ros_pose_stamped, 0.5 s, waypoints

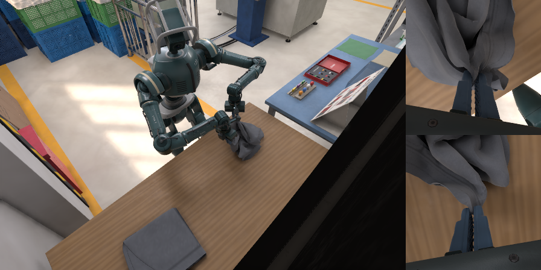R 456 -45 940, 10 21 -97, 100 -3 9, 4. L 376 111 945, 10 3 -99, -84 -53 -10, 7. Base. Camera 937 -690 1945, -47 44 -76, 72 69 -5
right_pose: {position: {x: 0.4558, y: -0.0453, z: 0.9404}, orientation: {x: -0.710, y: -0.694, z: -0.109, w: 0.042}}
right_gripper: {position: 0.0037}
left_pose: {position: {x: 0.3759, y: 0.1105, z: 0.9446}, orientation: {x: -0.874, y: 0.483, z: -0.037, w: 0.038}}
left_gripper: {position: 0.0066}
base: {forward: 0.0000, left: 0.0000, turn_left: 0.000}

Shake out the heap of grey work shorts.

right_pose: {position: {x: 0.4539, y: -0.0838, z: 1.0000}, orientation: {x: -0.708, y: -0.699, z: -0.097, w: -0.035}}
right_gripper: {position: 0.0014}
left_pose: {position: {x: 0.4030, y: 0.1168, z: 1.0041}, orientation: {x: -0.793, y: 0.601, z: -0.074, w: 0.073}}
left_gripper: {position: 0.0075}
base: {forward: 0.0000, left: -0.0001, turn_left: 0.000}
